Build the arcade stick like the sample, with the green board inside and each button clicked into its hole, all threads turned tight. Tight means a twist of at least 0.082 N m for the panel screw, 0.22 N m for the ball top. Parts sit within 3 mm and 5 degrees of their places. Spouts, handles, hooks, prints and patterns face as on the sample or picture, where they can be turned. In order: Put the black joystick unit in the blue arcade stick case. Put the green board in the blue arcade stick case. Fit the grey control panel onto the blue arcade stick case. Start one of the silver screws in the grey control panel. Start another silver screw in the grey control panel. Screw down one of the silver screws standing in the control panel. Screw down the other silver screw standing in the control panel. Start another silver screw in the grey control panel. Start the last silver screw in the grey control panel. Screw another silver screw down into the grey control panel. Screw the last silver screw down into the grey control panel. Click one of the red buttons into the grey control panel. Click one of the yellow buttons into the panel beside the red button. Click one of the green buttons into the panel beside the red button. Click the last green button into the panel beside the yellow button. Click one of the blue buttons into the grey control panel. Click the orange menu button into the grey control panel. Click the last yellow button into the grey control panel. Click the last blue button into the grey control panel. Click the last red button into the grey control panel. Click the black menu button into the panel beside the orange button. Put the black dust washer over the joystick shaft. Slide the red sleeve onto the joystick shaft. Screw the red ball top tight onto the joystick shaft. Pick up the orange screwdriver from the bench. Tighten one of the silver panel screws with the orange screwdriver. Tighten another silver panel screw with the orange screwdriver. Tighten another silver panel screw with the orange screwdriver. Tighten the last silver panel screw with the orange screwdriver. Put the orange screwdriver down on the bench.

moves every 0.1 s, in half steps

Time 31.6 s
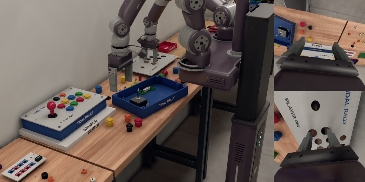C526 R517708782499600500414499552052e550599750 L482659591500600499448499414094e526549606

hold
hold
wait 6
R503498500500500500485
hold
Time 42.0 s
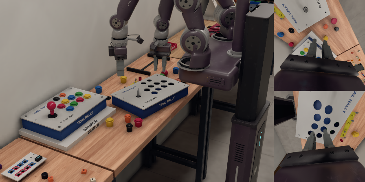C526 R527683687499600500402499521028e554562691 L480667638499600499516499401022e519553627

R540468548500462500500 L497514598501462502500
R540468548500462500500 L497514598501462502500
R540466548502462499500 L496514597503462500500
R540466548500462497500 L496512597503462500500
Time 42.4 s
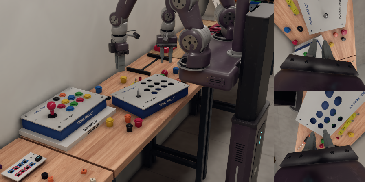C526 R535676697498600500400498493028e563556697 L479670658499600499542499409022e516558638

R540468548500462497500 L498514596503462500500
R540468548502460499500 L498516596503462500500
R537470545502464499500 L498522593503462500500
R535472541502468499500 L499532590501462502500
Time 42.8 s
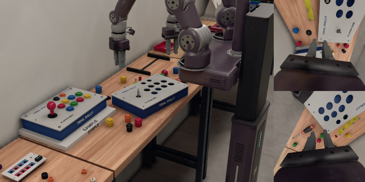C526 R543670707499600500406499466028e573550702 L478674678500600499565500424022e514564650

R525478531502478499500 L497548581501462502500
R512488513502490499500 L497564567503462500500
R504496502 L498578548503462500500
L498588531503462500500
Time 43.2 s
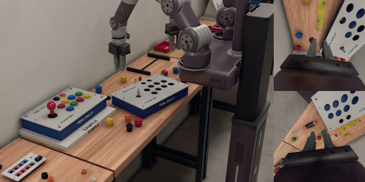C526 R546667711500600500410500456028e577549704 L477687692500600499584500445022e509577661

R499500498500500500500 L500588517501466502500
R502500499 L500582507502472503500
Re500500500 L501572502502480503500e478550521
L500560497
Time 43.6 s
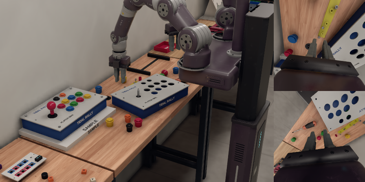C526 R546667711500600500410500456028e577549704 L477705695500600499593500464022e505590667

L500542497
hold
L502504499
hold
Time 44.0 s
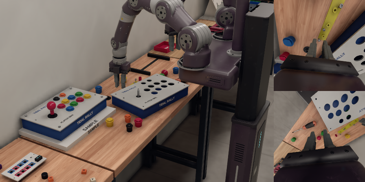C526 R546667711500600500410500456028e577549704 L477710695499600500594501465022e504594669

hold
hold
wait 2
R500498497 L500498497
R499498498 L499498496
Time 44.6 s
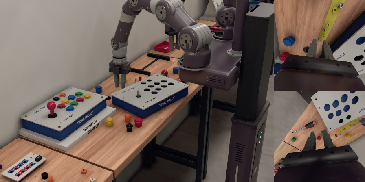C526 R546667711500600500410500456028e577549704 L477711695499600500593501464022e504594668

hold
hold
hold
L500506500
L500512500
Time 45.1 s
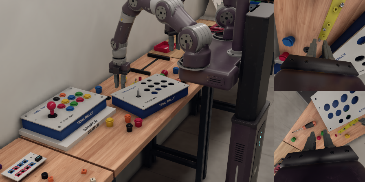C526 R546667711500600500410500456028e577549704 L477712695499600500593501464022e503594668

L500518500502500499500
L500518500
L502516499
L502508499
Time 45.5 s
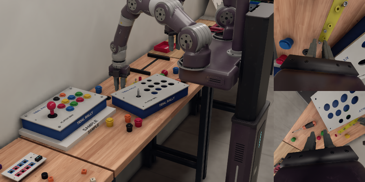C526 R546667711500600500410500456028e577549704 L477715695500600500593500465022e502598669

L502504499
hold
hold
hold
R502498499500500500493 L502498499500500500478
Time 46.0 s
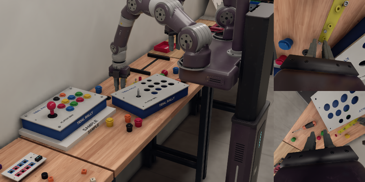C526 R546667711500600500410500456028e577549704 L477716695500600501593501464022e502598669

hold
hold
hold
L502490499500498500500
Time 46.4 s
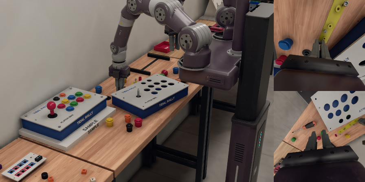C526 R546667711500600500410500456021e577549704 L477716695500600501594500465009e502598669

L502474499500496500500
L501452494500492500500
L502430486500484500500
L503416473500480500500
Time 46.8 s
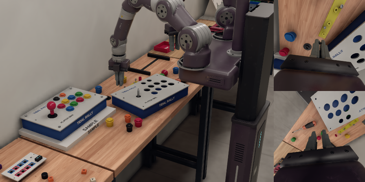C526 R546667712500600500410500456021e577549704 L477704693499600501596501473009e504590667

L505410456497478500500
R492504496500492500500 L504416438497478500500
R471516494500478500500 L503426423499476498500
R451526491500468500500 L504438413499476498500
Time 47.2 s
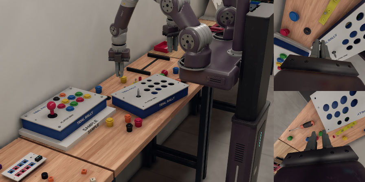C526 R542669711500600500415500447021e573550704 L477688680499600501599501489009e507574656

R439532490501464502500 L504448408499478498500
R436536490501464502500 L506452404497478500500
R436536490501464502500 L507454401497478500500
R436536490501464502500 L507454401497478500500
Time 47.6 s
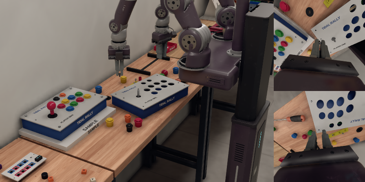C526 R528677709500600500432500427021e560558704 L478678660499600501600501505009e511563643

R434536491500464503500 L508454402499478498500
R434536491498464501500 L506454404499478498500
R434534491498464501500 L506456406497478500500
R434536491501464502500 L506460416497478500500
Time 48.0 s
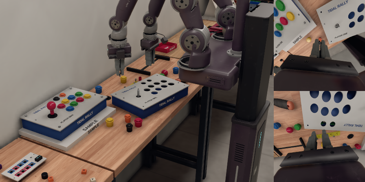C526 R513685707501600500453500412021e548567704 L479669640499600501598501521009e516554629

R434536491500464503500 L506468434497482500500
R434536491500464503500 L504480458497488500500
R434536491500462503500 L501490482
R435538493501462502500 L502496496500498500500
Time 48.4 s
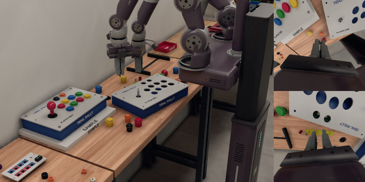C526 R499693705500600500479500402021e539578702 L480665632499600500596501528009e520551624

R436540494500464503500
R440544492500464503500
R442546492500464503500
R454548494501466502500
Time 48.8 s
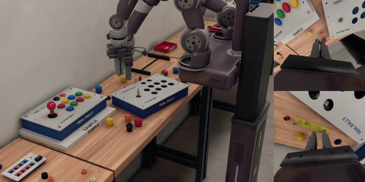C526 R486702703500600500505500400021e531591701 L480665632499600500596501528009e520551624

R468550496500470503500
R483538497500480503500
R494516499500490503500
R500502500
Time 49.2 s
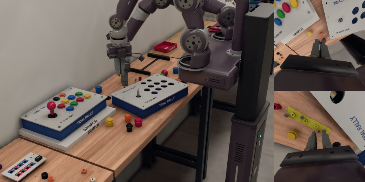C526 R482709702500600500517500402021e528600701 L479665633499600500596500528009e520551624

R503498500500500500500
hold
hold
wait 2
R504498502 L504498502
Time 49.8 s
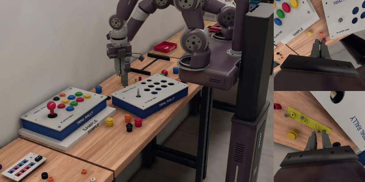C526 R482709702500600500517500401021e528600701 L479665632500600500596500528009e520551624

L505498504
hold
hold
hold
R501502502
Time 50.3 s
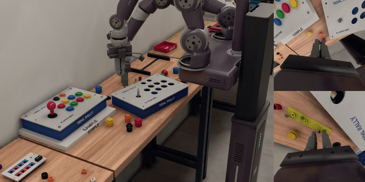C526 R482709703500600500517500401021e528600701 L480665633499600500596500528009e520551624

R501510502
R501516502
R503516500
R504514502
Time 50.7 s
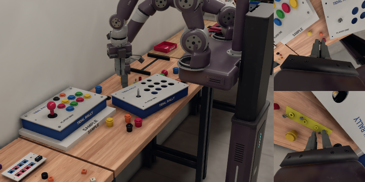C526 R482712703500600500517500401021e527603701 L480665633499600500596500528009e520551624

R503508500
R503504500
hold
hold
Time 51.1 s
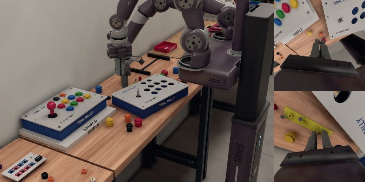C526 R482714703500600500517500401021e527604701 L480665633499600500596500528009e520551624

hold
R503498500500500500479
hold
hold
hold
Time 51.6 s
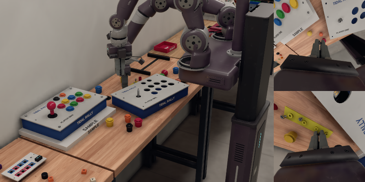C526 R482714703500600500517500401008e527604701 L480665633499600500596500528009e520551624

R503490500500498503500
R503474500500494503500
R508460504500486500500
R517454510500476497500
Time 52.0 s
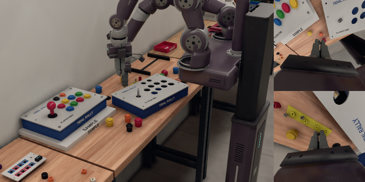C526 R483709703499600500522500402008e528600701 L480665633500600500596500528009e520551624

R528454514500468500500
R533456518500466500500
R537458520502466499500
R540462521500466497500
